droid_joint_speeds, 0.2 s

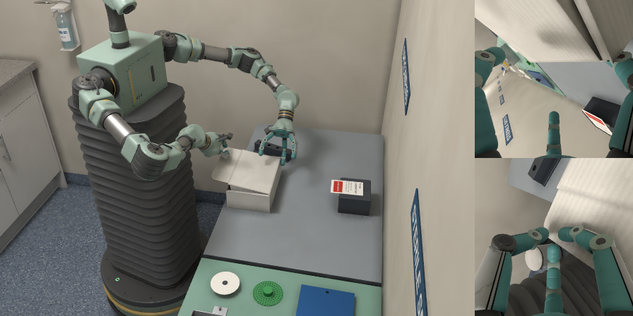R joints 75 24 -110 121 -150 37 19, 360 101 128, 7 74 -67, 3 -67 -74, 16, tips 0 -16 147, 14 7 146, -14 8 146. L joints 64 46 -83 79 -69 52 90, 574 159 120, 18 -77 -62, -5 62 -78, 128, tips 0 72 146, 62 -36 147, -62 -36 147. Torso joints 438. Base. Camera 1185 -1226 1191, -41 71 -58, 88 47 -4

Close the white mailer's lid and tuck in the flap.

[-0.35, 0.04, 0.04, -0.12, -0.38, -0.06, -0.82, 0.88, 0.000, 0.000, 0.000, -0.002, 0.010, 0.001, 0.000, 0.000, 0.000, 0.00, 0.00, 0.00, 0.00, 0.00, 0.00, 0.00, 0.10, 0.000, 0.000, 0.000, 0.000, 0.000, 0.000, 0.000, 0.000, 0.000, 0.000, 0.000, 0.000, 0.00]
